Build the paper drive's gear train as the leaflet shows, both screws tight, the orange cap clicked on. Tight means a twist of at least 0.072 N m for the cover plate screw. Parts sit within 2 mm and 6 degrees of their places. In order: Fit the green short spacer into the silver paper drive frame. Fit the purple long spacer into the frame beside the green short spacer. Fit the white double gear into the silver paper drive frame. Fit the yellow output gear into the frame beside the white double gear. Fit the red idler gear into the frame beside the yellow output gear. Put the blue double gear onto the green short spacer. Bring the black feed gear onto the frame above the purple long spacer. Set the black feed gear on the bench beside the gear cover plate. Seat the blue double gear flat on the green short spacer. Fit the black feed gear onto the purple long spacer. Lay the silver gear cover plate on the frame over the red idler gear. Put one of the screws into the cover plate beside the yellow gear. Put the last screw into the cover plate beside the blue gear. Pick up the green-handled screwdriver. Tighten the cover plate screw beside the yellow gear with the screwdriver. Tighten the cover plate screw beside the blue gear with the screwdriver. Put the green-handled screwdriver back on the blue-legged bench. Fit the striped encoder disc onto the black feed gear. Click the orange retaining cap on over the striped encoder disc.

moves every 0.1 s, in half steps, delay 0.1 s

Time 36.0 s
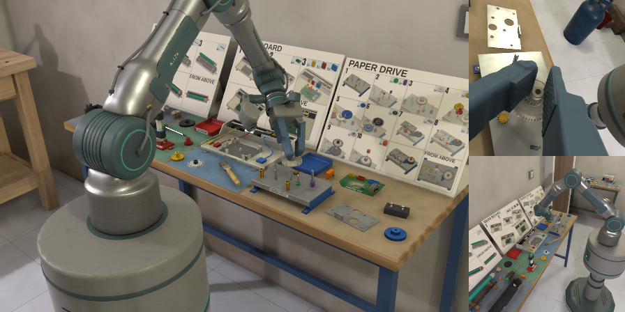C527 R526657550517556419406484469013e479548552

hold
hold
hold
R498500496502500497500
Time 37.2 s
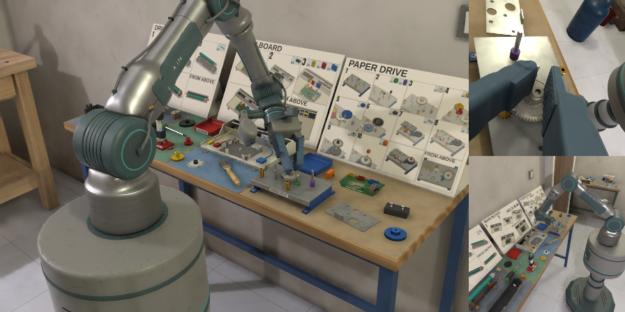C527 R526667550519557420406487469013e481554556

hold
hold
hold
R496498498500500500506
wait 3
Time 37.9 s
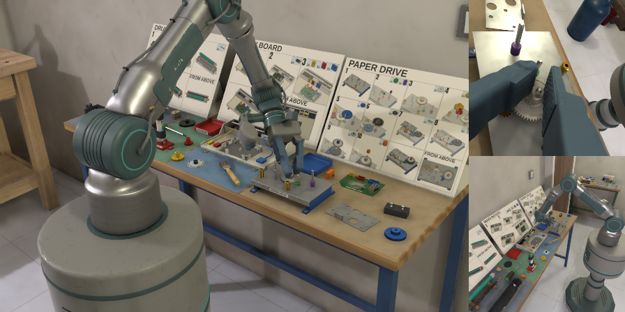C527 R526669550519557420406487469013e481555557

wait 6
R498496499
hold
hold
hold
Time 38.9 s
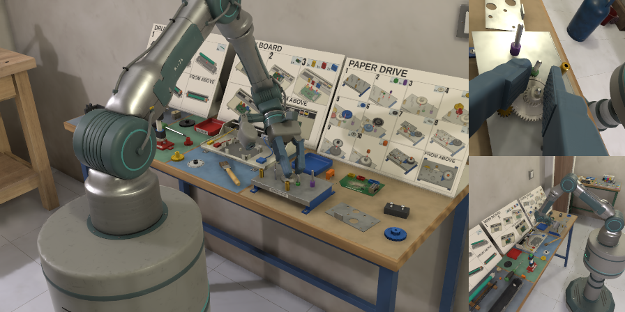C527 R526669550519557420406487469019e481555557

R496478498
R493460501500500500517
R479450509503492499500
R463450523503482499500
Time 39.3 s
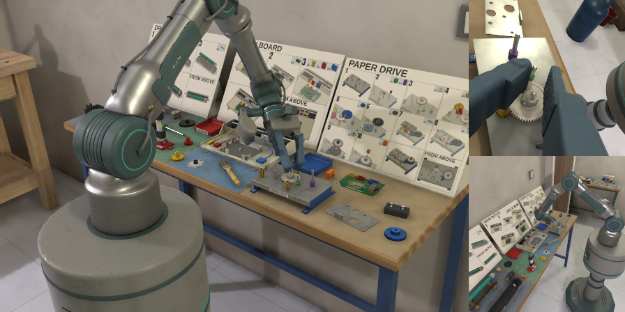C527 R525664550519557420406487469019e480552555

R441466540504470500500
R426488553504462500500
R420498559506458499500
R418500560507458501500
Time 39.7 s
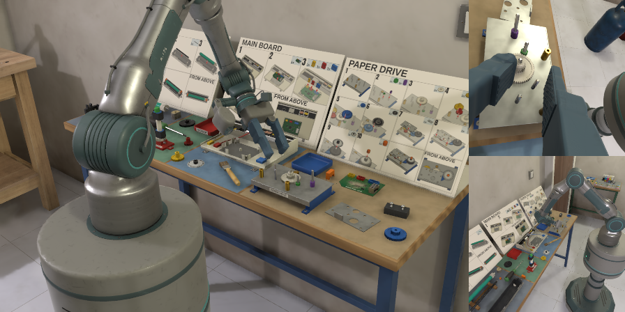C527 R514658558535559427414489450034e466543555

R417498560506458503500
R417500558506460503500
R419500559507460502500
R419498559507458503500
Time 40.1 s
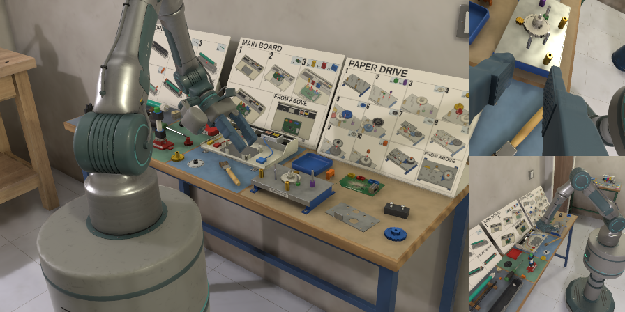C527 R497659572555562445435491425036e448539557

R418498558505458504500
R419500561504458504500
R419500561504458505500
R418500560506460506500
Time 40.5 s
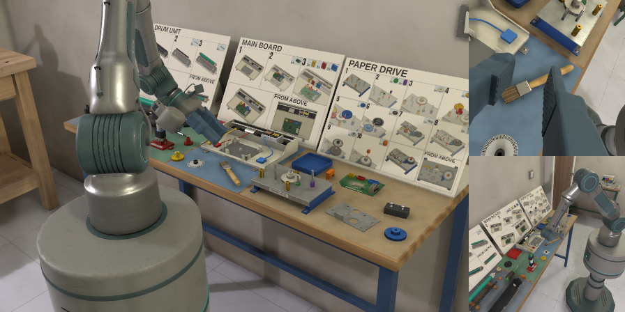C527 R477659587570565470466493406036e433536557

R419508558506460507500
R422518556503460506500
R429532551503464506500
R435542547504468506500
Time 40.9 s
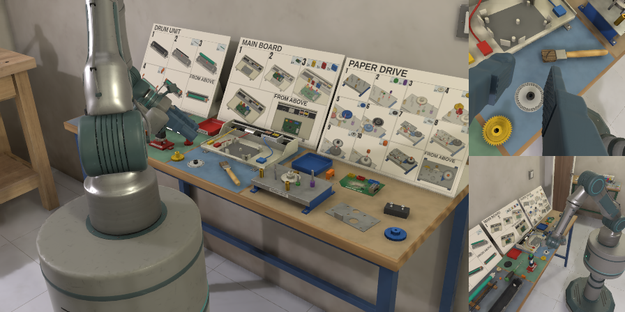C527 R459662600573569494496495400036e421536556

R451538536502474504500
R466526523502482504500
R483512510502490502500
hold
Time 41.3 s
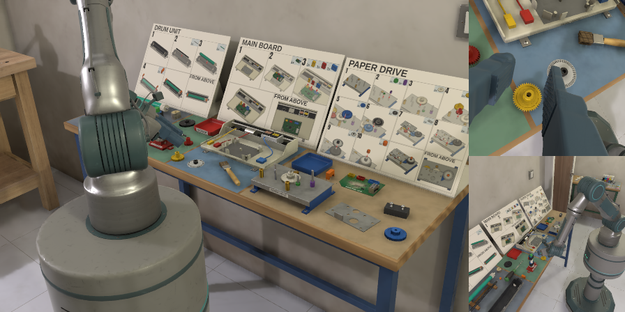C527 R449669607571570506512496401036e414540559

hold
hold
hold
hold
R507496497
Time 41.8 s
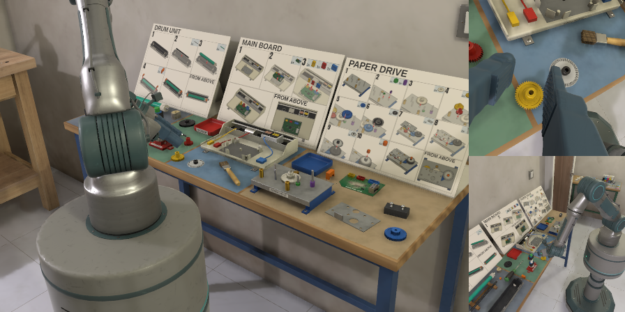C527 R449670608571570507514496401036e413541559

hold
hold
hold
R502512498500500500483
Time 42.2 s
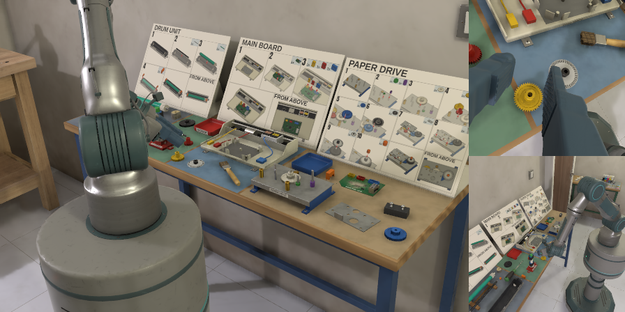C527 R449670608571570507514496401036e414540559

R502526498
R502530500
R502524500
R502520498
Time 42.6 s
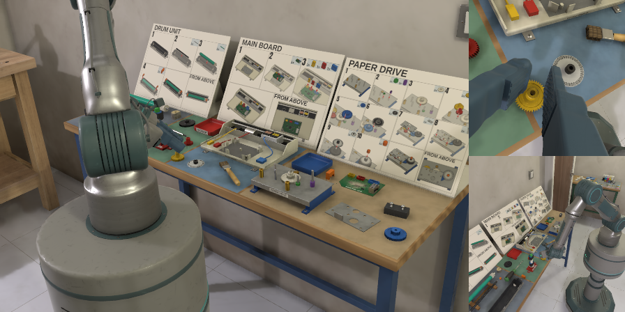C527 R450675608571570507514496401019e413544562

R500518498
R500516502
R499512504
hold
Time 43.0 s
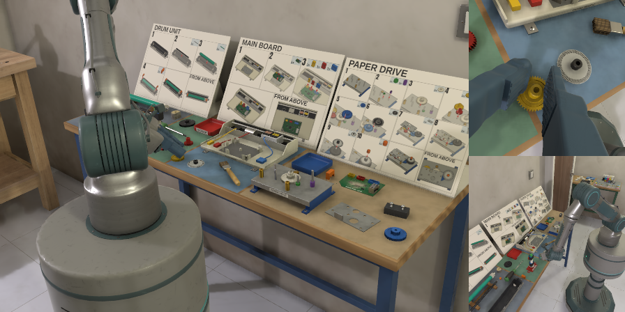C527 R450679609571570507514496401019e413547564

R502500500502500502492
hold
hold
hold
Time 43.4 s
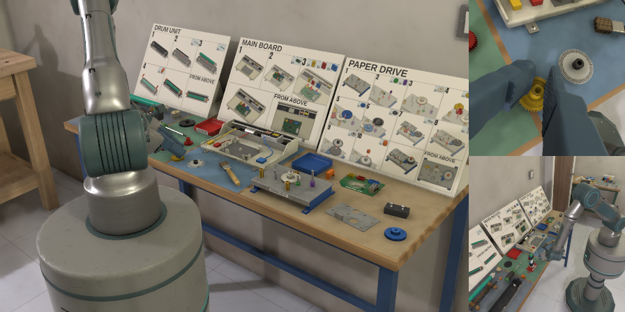C527 R450679609570571507514497401014e413548565

hold
hold
R500480498
R505458495500502500500
R519446483500514500500
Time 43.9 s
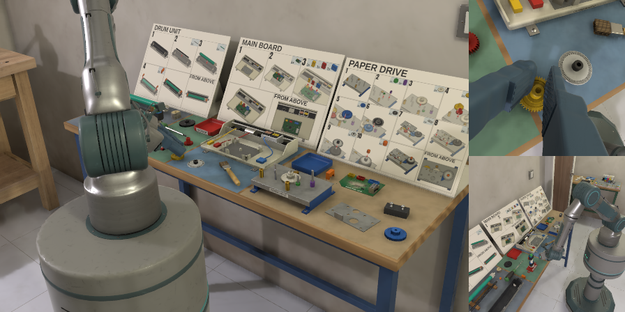C527 R450677609570571507514497401013e413547564

R535452471500528500500
R556468459500542500500
R571484448500554500500
R577492444500560500500
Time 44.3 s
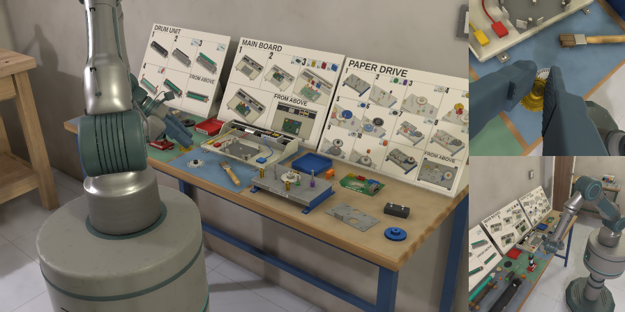C527 R459669602570571490489497401013e419541560

R575490443500562500500
R572486442500560500500
R572482442500560500500
R572482444499560498500
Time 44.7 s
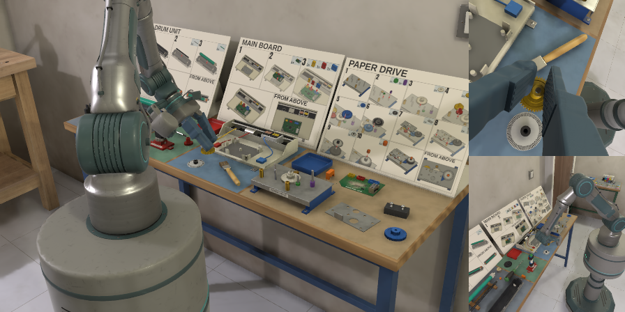C527 R474667590558571460446497416013e433542562

R572482446499560498500
R572482445500560500500
R570480444500560500500
R569480446500560500500
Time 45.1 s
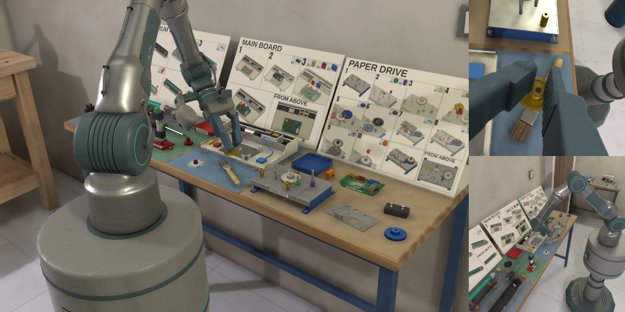C527 R488663580537571440417497444013e450543561

R568482449500560500500
R569482449498560499500
R566482450498558499500
R558488455500554500500
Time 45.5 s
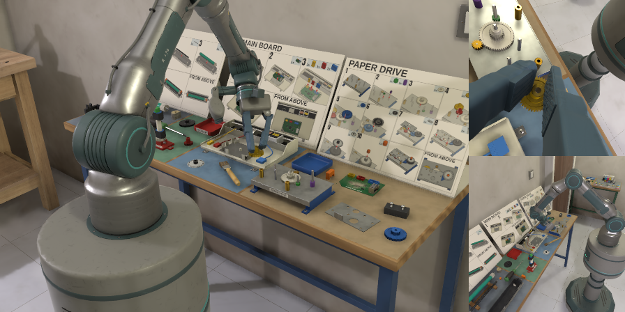C527 R505659567502571429400496493013e468545556

R548496463500546500500
R529512477500528498500
R511522491
R500516498
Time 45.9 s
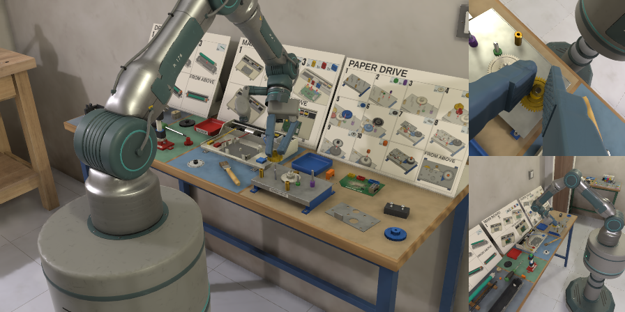C527 R514661561482571432402496521013e482549551

hold
hold
hold
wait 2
R494498501
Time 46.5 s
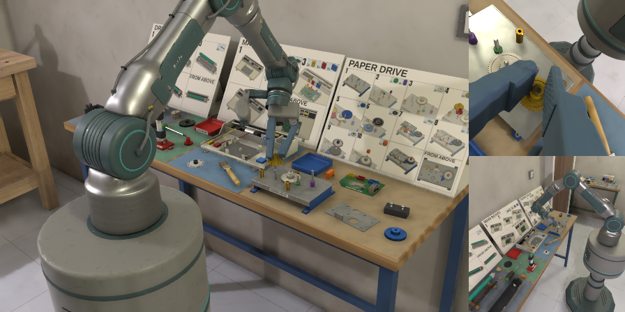C527 R514662561483571432402497521013e483550551

hold
hold
hold
R497504496500500498500
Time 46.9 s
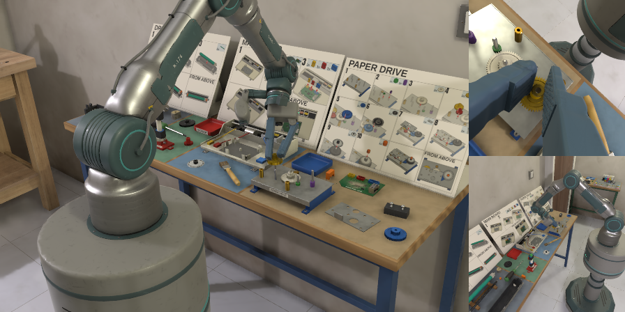C527 R514662561483571432402497521013e482550552

R497512494
R497520494500500498500
R497524496
R498528498
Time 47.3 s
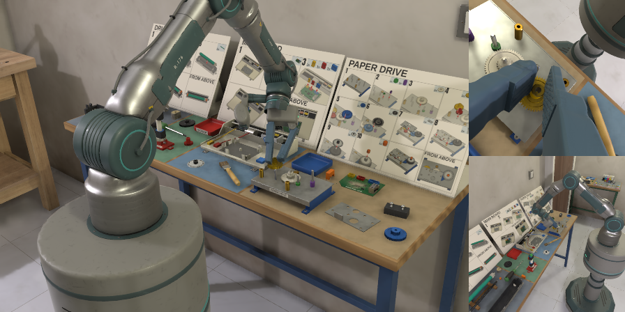C527 R514666560484571431402498521013e483551552

R496528499
R496518499
hold
hold
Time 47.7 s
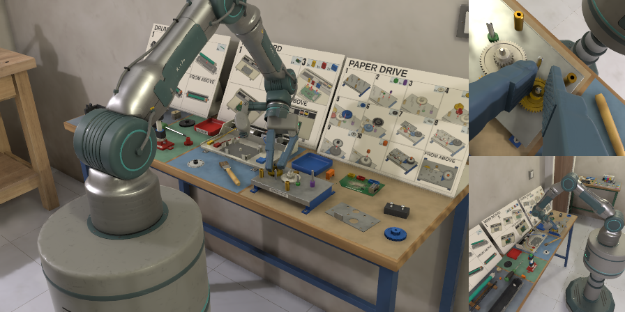C527 R514671560484571431402498521013e484555554

R496498499500500500506
hold
hold
hold
hold
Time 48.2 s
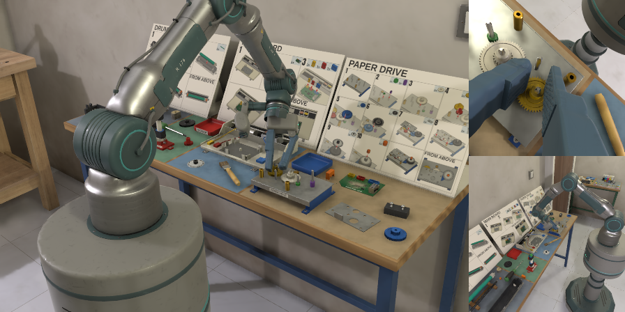C527 R513671560484571431402498521019e484555554

hold
R498478498
R494456501500500500516
R484444511500504500500
R471446528500506500500
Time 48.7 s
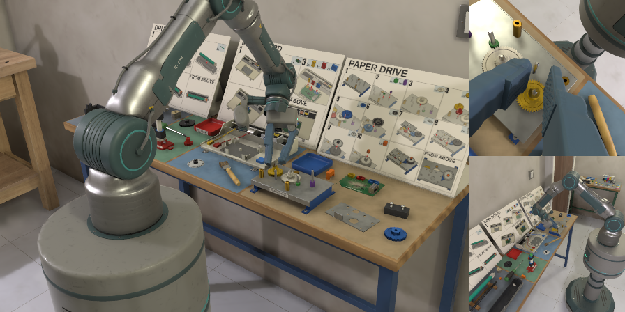C527 R513665561484571431402498521019e483552553

R451466551500510500500
R433486568500514500500
R423498576500516502500
R424498578501518502500
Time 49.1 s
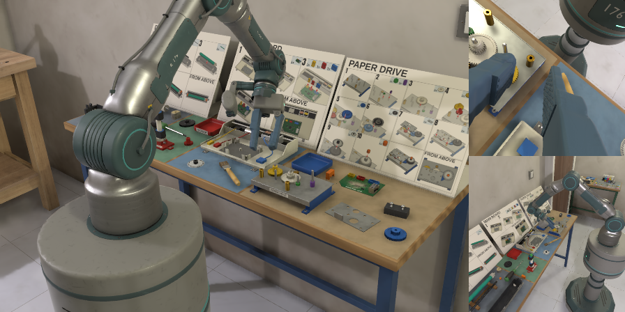C527 R502659573478571433404498529035e477550556

R425498577501518502500
R424498576501516502500
R426498576500516500500
R425500577500518500500
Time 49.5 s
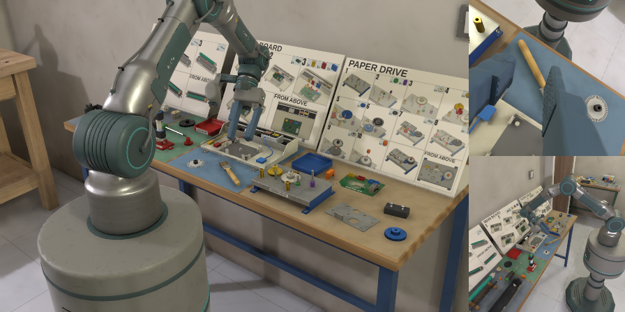C527 R486659590470571436408498540035e471555563

R425500578501518502500
R426498577501518502500
R427498577503518501500
R426500577503518501500
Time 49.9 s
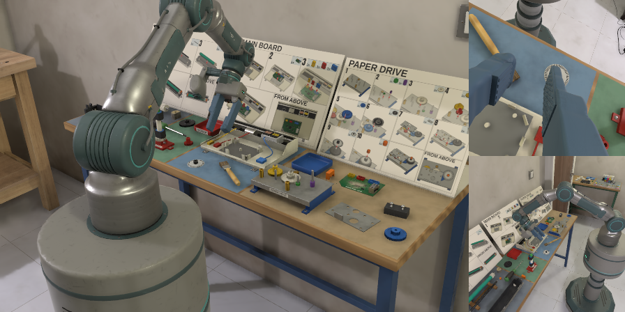C527 R470659608462570440414498551035e465563570

R426506576501518502500
R430518572501516502500
R435532568501516502500
R442542560501514502500
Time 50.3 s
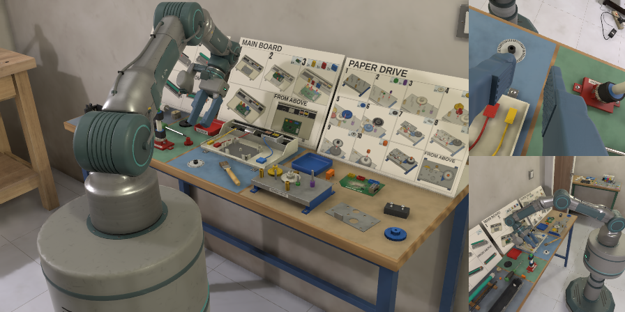C527 R455662624456571445421498561035e459573577

R455540546501512502500
R468528530501508502500
R486514514503506500500
R495504504
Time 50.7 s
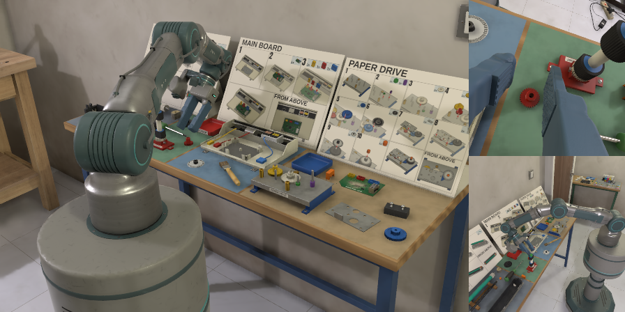C527 R446669634451570448425497566035e456586582

R500498497
R500498497501500502500
hold
R500500497500500500484
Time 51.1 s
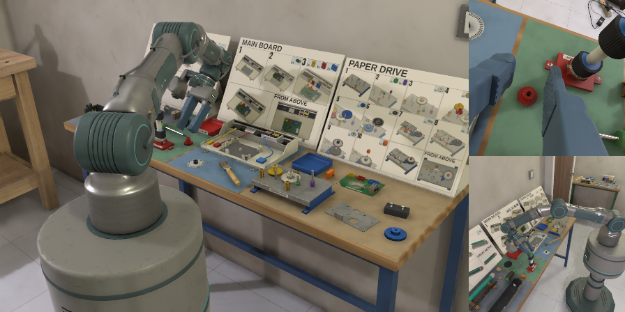C527 R446670634451571449426496567035e456586583

R501512494
R502524493
R502526493
R502522496
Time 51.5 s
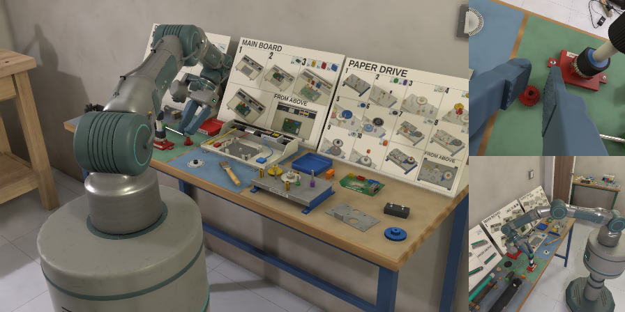C527 R446673634451571449426497567019e456588583

R502520496
R502520496
R502516496
R503510495
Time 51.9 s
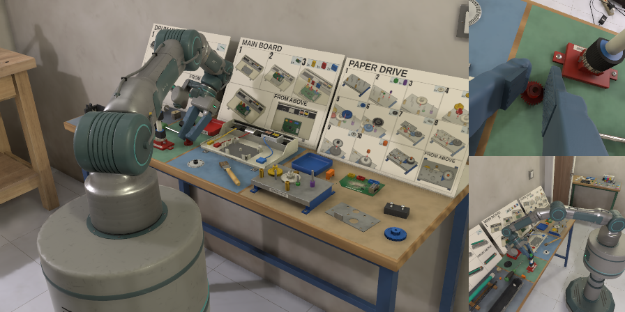C527 R446679634451571449426497567019e456591583

hold
hold
R501500494500500500492
hold
hold
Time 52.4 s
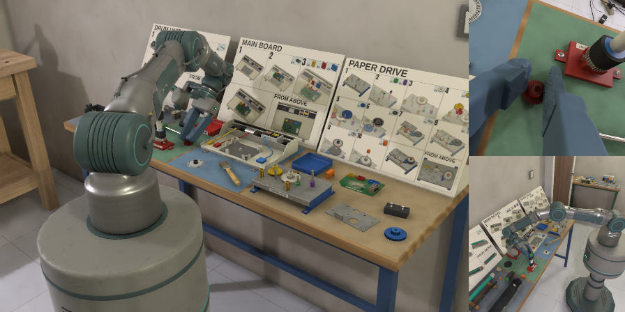C527 R447679633451571449426496567019e457592584

hold
hold
R500500497500500500497
hold
hold
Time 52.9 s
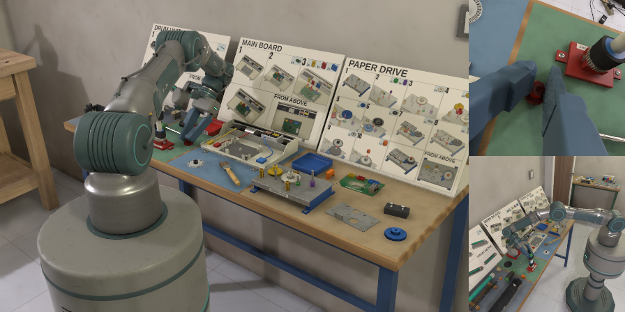C527 R447679633451570449426496567013e457592584

R500480497
R502458493
R512446483
R526448465500504500500
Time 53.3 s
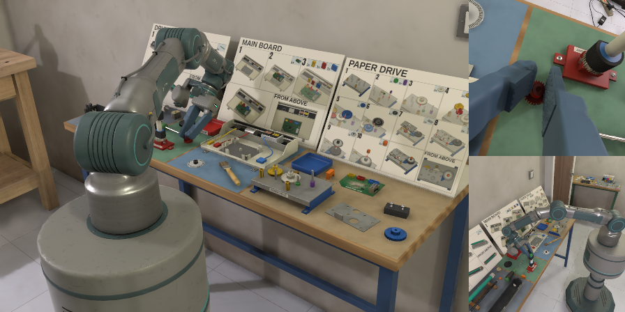C527 R447677633450570449426496567013e457588583

R543454449500508500500
R555460435500508500500
R560474426500508500500
R563488424500510500500
